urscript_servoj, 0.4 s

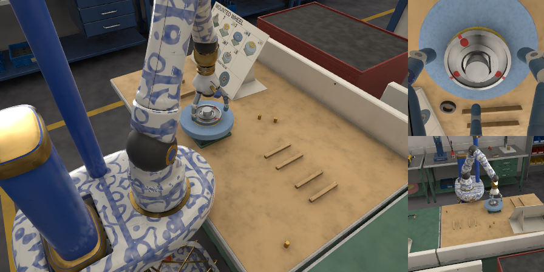R joints -30 23 12 119 -8 37 -95, 363 253 114, 2 0 -100, -79 61 -1, 126, tips 0 -69 147, 62 36 147, -63 36 147. Torso joints 590. Base. Camera -72 -432 759, 38 61 -70, 85 -53 0
servoj([-0.5210, 0.4010, 0.2102, 2.0840, -0.1475, 0.6540, -1.6495])
rq_move(29)
set_thumb([0.000, -0.069, 0.147])
set_index([0.062, 0.036, 0.147])
set_middle([-0.063, 0.036, 0.147])
set_torso([0.590])
set_base([0.000, 0.000, 0.0000])

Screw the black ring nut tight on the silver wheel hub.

servoj([-0.5655, 0.3939, 0.2012, 2.0394, -0.1638, 0.4985, -1.5494])
rq_move(77)
set_thumb([0.000, -0.061, 0.147])
set_index([0.047, 0.027, 0.147])
set_middle([-0.048, 0.027, 0.147])
set_base([0.000, 0.000, -0.0004])
